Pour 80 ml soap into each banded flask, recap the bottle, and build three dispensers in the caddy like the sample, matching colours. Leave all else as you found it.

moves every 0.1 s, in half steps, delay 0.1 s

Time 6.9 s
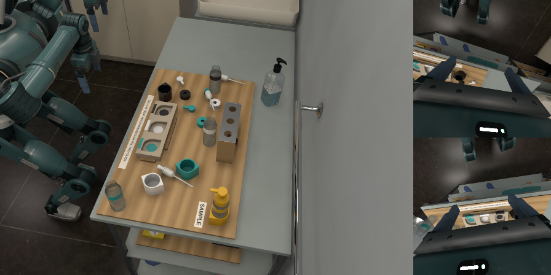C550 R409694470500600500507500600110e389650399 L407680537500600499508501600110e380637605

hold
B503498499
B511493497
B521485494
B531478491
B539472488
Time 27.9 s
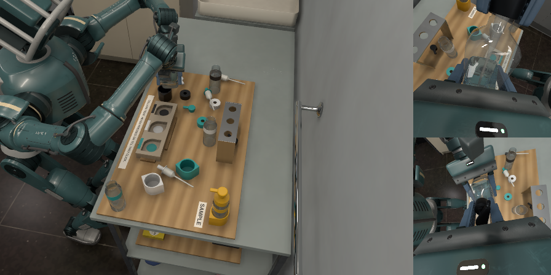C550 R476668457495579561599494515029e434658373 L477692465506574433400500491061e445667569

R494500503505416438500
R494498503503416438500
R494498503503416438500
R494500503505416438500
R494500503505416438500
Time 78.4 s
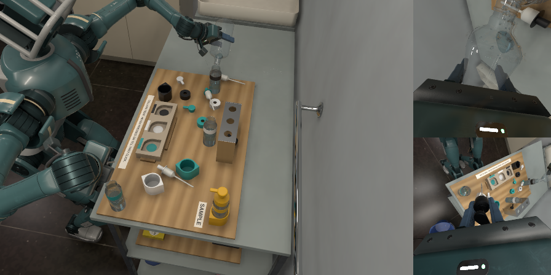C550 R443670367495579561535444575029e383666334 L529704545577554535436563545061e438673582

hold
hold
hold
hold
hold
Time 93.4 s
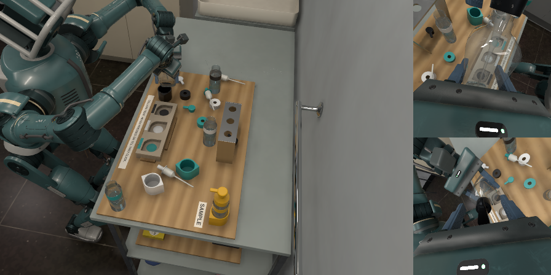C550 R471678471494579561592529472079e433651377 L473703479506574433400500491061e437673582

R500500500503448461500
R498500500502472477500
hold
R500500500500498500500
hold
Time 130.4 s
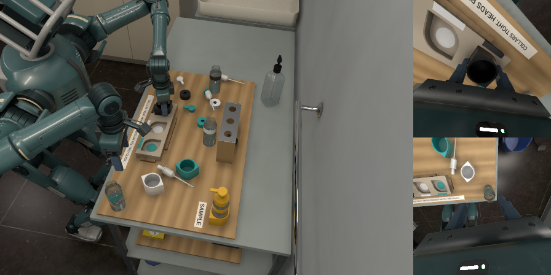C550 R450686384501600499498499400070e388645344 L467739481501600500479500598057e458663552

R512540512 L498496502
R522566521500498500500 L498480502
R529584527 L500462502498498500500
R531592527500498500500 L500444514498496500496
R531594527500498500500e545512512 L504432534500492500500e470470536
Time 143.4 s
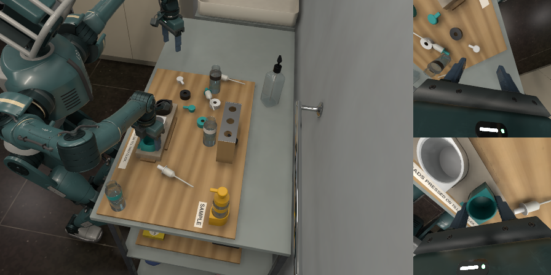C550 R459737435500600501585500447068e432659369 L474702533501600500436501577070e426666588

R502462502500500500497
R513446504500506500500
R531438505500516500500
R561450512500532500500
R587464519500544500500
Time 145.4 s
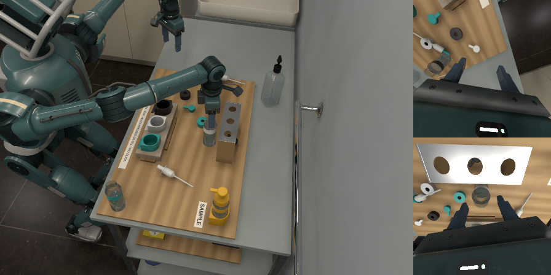C550 R511715447500600500509500400065e445663411 L474702533501600500436501577070e426666588

R501554504
R501552504
R500540500
R500526500
R500516500
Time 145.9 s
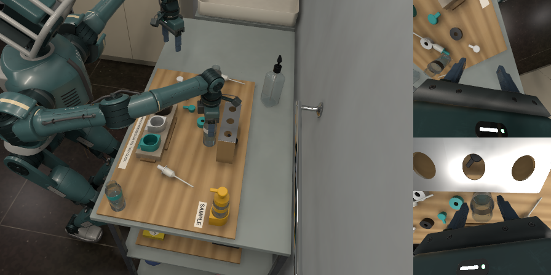C550 R512726447500600500509500400065e446668410 L474702533501600500436501577070e426666588

hold
R500502500
R500500500500500500460
R500500500500500500460
R500500500500500500460
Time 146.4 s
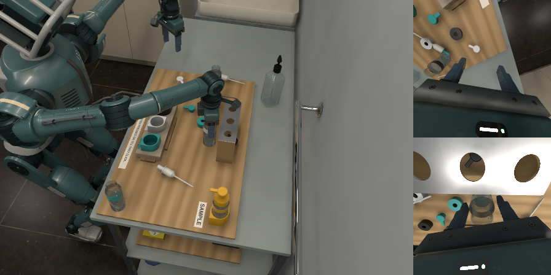C550 R512727447500600500509500400054e447669410 L474702533501600500436501577070e426666588

R500500500500500500460
R500500500500500500490
R500500500500500500490
R500496500500500500490
R500484500
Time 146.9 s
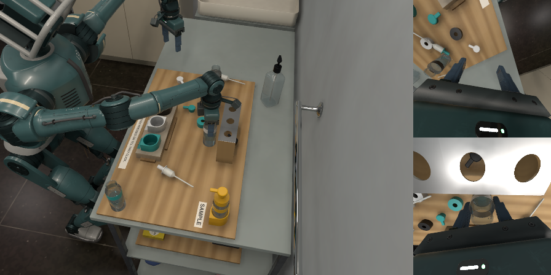C550 R512727447500600500509500400048e447669410 L474702533501600500436501577070e426666588

R498466502
R487446504
R473432507
R455428508
R439432513
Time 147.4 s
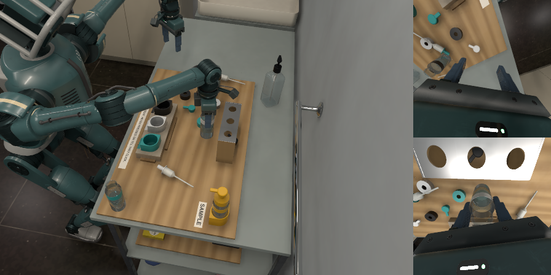C550 R506713448500600500509500400048e444659406 L474702533500600500436501577070e426666588

R428444517e471438460
R420458518
R414476519
R408490522
R406506522
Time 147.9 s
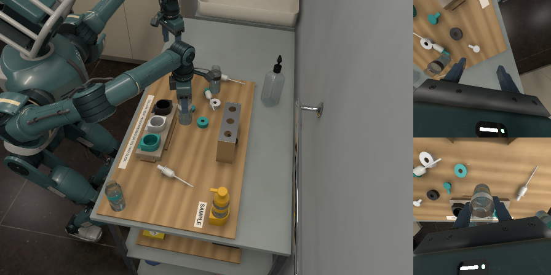C550 R484703453501600499509499400048e436646395 L474702533500600500436501577070e426666588

R410516522
R420522518502500502500
R434524516
R453520510
R471512507e492490501
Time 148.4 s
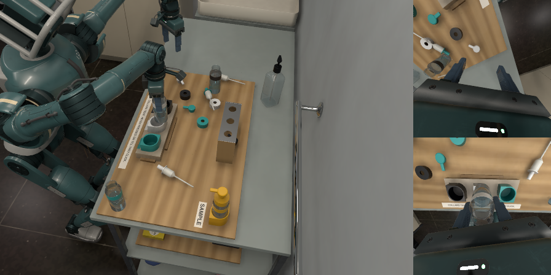C550 R464709458500600500509500400048e433642390 L474702533500600500436501577070e426666588

R486504502e494492503
hold
hold
hold
R498504500
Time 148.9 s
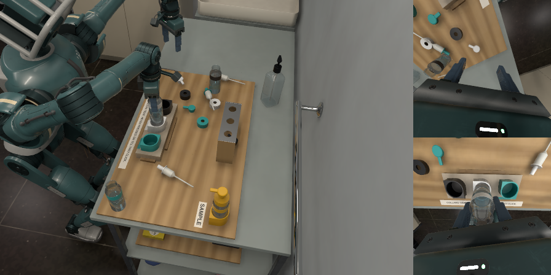C550 R463709458500600500509500400048e432641391 L474702533501600500436501577070e426666588

R496510501502500502500
R496516499
R498520498502500502500
R500528500
R500536500
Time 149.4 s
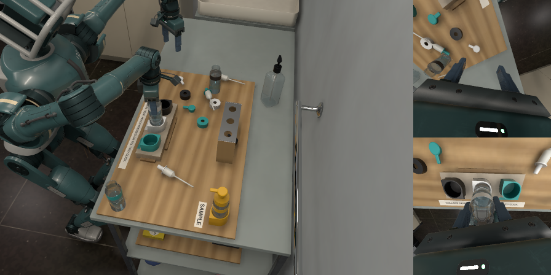C550 R462714458499600502508502400048e433643390 L474702533501600500436501577070e426666588

R500540500
R498538500
R498530502
R498518500
R498508500
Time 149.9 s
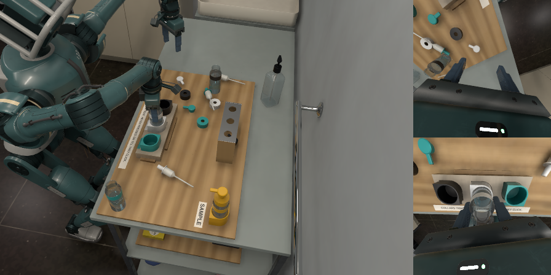C550 R462723458500600501508501400048e436646390 L474702533501600500436501577070e426666588

hold
hold
R500502500500500500516
R500498500
R502482500
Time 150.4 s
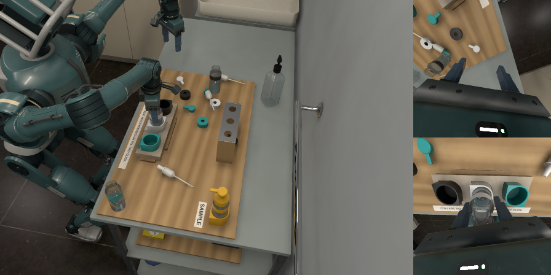C550 R462723458500600501509501400061e435646391 L474702533501600500436501577070e426666588

R502460498500502500469
R501440484499506496500
R500430465496514490500
R503438437491524483500
R503454410490534475500
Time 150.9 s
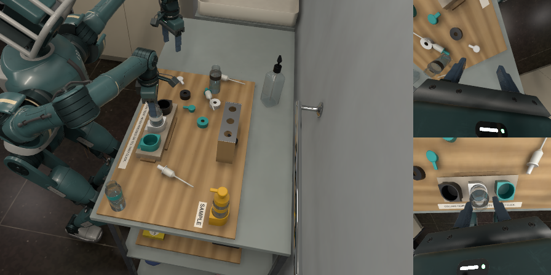C550 R462708450507600498498498400037e428638385 L474702533501600500436501577070e426666588

R504478396489538471500e433458443
R504500396491538469500
R503534412493534473500
R502564431496530474500
R502586443496526476500
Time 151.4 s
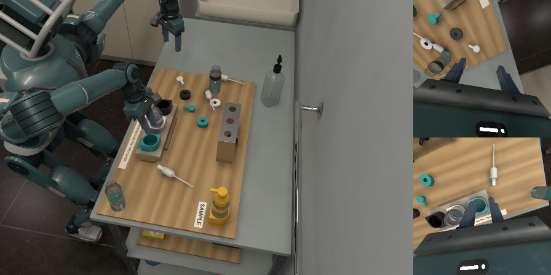C550 R463713425530594484464496407030e415632372 L474702533501600500436501577070e426666588

R502592451497524480500
R500578464499518484500e524526498
R500554476500512488500e525534490
R500526488499506494500e516524489
R501508496
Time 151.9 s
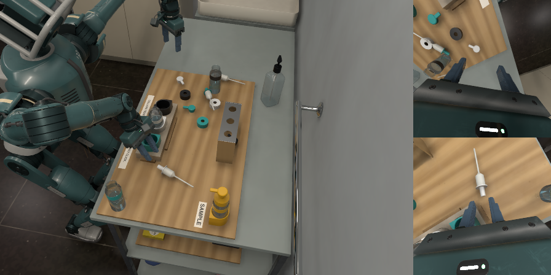C550 R464730417540589478451500413030e420639371 L474702533501600500436501577070e426666588

hold
R500500500
R500502500
R506510497e509518492
R511522494500500498500e518536485
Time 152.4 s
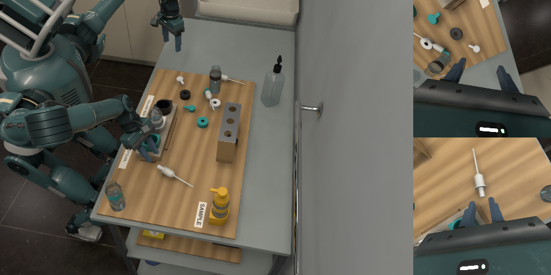C550 R464731416540589477451500413030e421640370 L474702533501600500436501577070e426666588

R520538488e524548484
R524548486498500498500e527558483
R520544486498500498500e522550488
R517534491
R511522494
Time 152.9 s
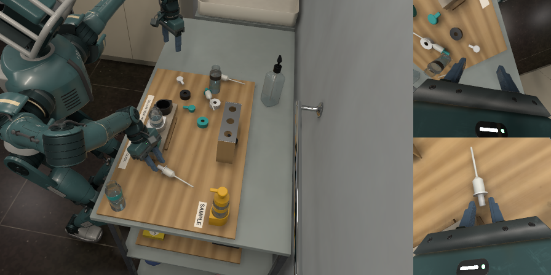C550 R469741413541588476451500413030e427652366 L474702533501600500436501577070e426666588

R508514497500500500470e507520493
R504508499
hold
hold
hold
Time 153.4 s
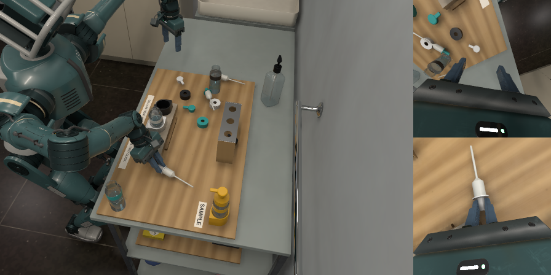C550 R470744413541588476451500413012e428655365 L474702533501600500436501577070e426666588

hold
R498498500
R498486500
R500468500
R501444504505502503500
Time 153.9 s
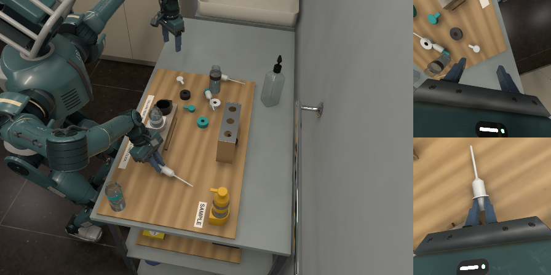C550 R470740413541588476451500413012e427654365 L474702533501600500436501577070e426666588

R499426508509504506500
R497410515517506513500
R494404521524506520500
R494400525528508523500e465478484
R494400525528508523500e472480491
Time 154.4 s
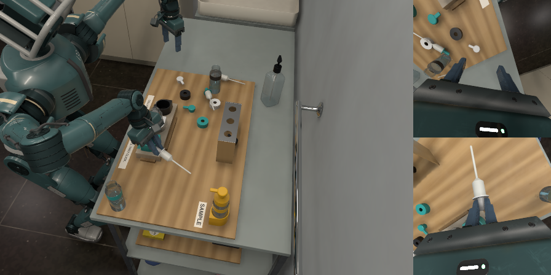C550 R469717417527596491446507416012e417647359 L474702533500600500436501577070e426666588

R494398525528508523500
R494400525527510524500
R494400525527510524500
R493400528528508523500
R493400530528508523500
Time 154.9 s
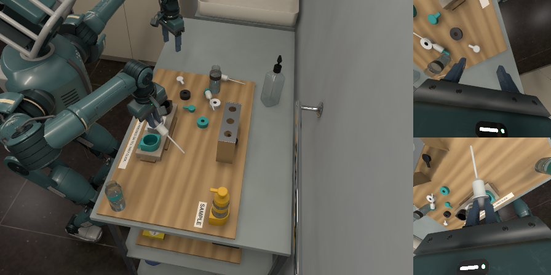C550 R467688424506599515437515424012e415643360 L474702533501600500436501577070e426666588

R494408534529510525500
R492428548530510531500
R489450563533510537500
R488476579536510542500
R485494590539512548500e543528527
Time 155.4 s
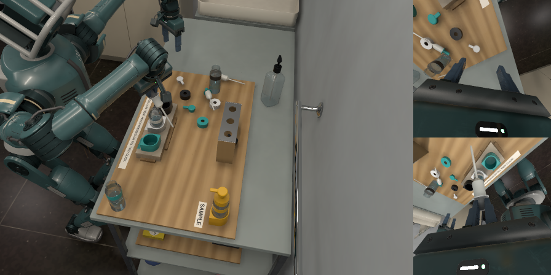C550 R464671439479587544425515435012e422644367 L474702533501600500436501577070e426666588

R486512594537510550500e545538525
R487520588533508549500
R491520566525506538500
R495514541517504526500
R497508519508502513500
